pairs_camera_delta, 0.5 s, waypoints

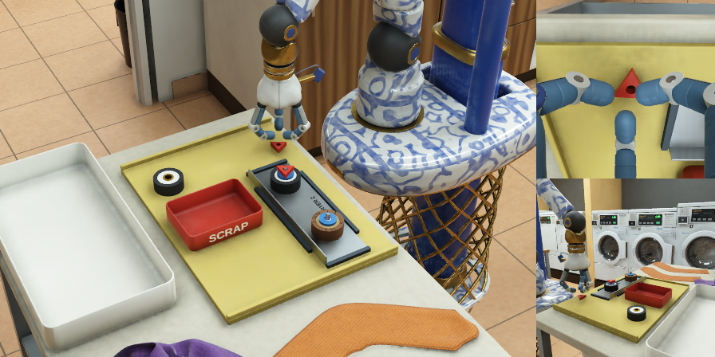R 22 -87 1796, 1 77 64, 0 64 -77, 20, tips 0 -19 133, 15 9 133, -16 9 133. Camera 1107, 0 -78 -63

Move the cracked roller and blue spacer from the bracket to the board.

position x=+17 y=-14 z=-85 rotation rx=+0.2 ry=+9.3 rz=+7.8 grip=+52 thumb thumb_x=+0 thumb_y=-26 thumb_z=+14 index index_x=+23 index_y=+13 index_z=+14 middle middle_x=-23 middle_y=+13 middle_z=+14
